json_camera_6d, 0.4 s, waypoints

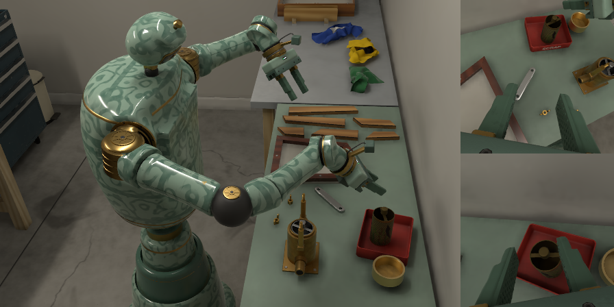R 391 82 1341, 77 42 48, 17 59 -79, 44. L 201 -180 1480, 52 85 7, -69 47 -55, 44. Base. Camera 1104, -7 -81 -59
{"right": {"position": [0.391, 0.082, 1.341], "rotation": [0.614, -0.688, -0.386, 0.166, 0.591, -0.789], "gripper": 0.044}, "left": {"position": [0.201, -0.180, 1.480], "rotation": [0.506, -0.237, -0.829, -0.690, 0.466, -0.554], "gripper": 0.044}, "base": [0.000, 0.000, 0.000]}

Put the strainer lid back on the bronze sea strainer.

{"right": {"position": [0.392, 0.082, 1.341], "rotation": [0.616, -0.683, -0.393, 0.156, 0.594, -0.789], "gripper": 0.044}, "left": {"position": [0.202, -0.180, 1.480], "rotation": [0.507, -0.236, -0.829, -0.690, 0.466, -0.554], "gripper": 0.044}, "base": [0.010, -0.114, 0.098]}
